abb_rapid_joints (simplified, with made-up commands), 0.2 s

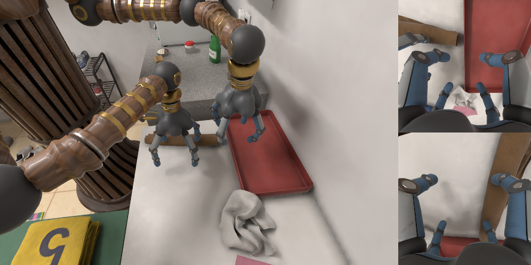R joints 33 81 -93 114 76 -99 19, 592 -83 871, 5 -15 -99, 46 88 -11, 164, tips 0 -92 179, 92 0 179, 0 92 179, -92 0 179. L joints 15 89 -86 74 87 -94 -52, 781 -8 959, 0 0 -100, 34 94 0, 100, tips 0 60 179, 59 0 179, 0 -59 179, -60 0 179. Torso joints 251. Base. Camera 834 -444 1419, -26 62 -74, 94 33 -5
T_ROB_R: MoveAbsJ [32.7,80.6,-93.2,114.3,76.0,-98.9,18.9], v10, fine, tool0;
T_ROB_R: g_MoveTo 164.2;
T_ROB_R: Set_thumb [0.0,-92.1,179.2];
T_ROB_R: Set_index [91.6,-0.4,179.3];
T_ROB_R: Set_middle [-0.3,91.7,179.2];
T_ROB_R: Set_ring [-91.8,0.2,179.2];
T_ROB_L: MoveAbsJ [15.4,88.7,-85.9,73.6,87.4,-93.6,-52.0], v10, fine, tool0;
T_ROB_L: g_MoveTo 99.7;
T_ROB_L: Set_thumb [0.0,59.8,178.9];
T_ROB_L: Set_index [59.3,0.2,179.1];
T_ROB_L: Set_middle [-0.2,-59.5,179.0];
T_ROB_L: Set_ring [-59.8,0.2,178.8];
Set_torso [251.5];
Set_base [0.0,0.0,0.0];

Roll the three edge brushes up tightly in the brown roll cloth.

T_ROB_R: MoveAbsJ [32.8,80.2,-93.7,114.2,75.3,-98.4,18.2], v40, fine, tool0;
T_ROB_R: g_MoveTo 164.5;
T_ROB_R: Set_thumb [0.0,-92.2,179.2];
T_ROB_R: Set_index [92.1,-0.4,179.2];
T_ROB_R: Set_middle [-0.8,91.8,179.4];
T_ROB_R: Set_ring [-92.2,0.2,179.1];
T_ROB_L: g_MoveTo 99.6;
T_ROB_L: Set_thumb [0.0,59.9,178.9];
T_ROB_L: Set_index [58.9,0.2,178.9];
T_ROB_L: Set_middle [-0.2,-59.6,178.9];
T_ROB_L: Set_ring [-59.9,0.2,178.7];
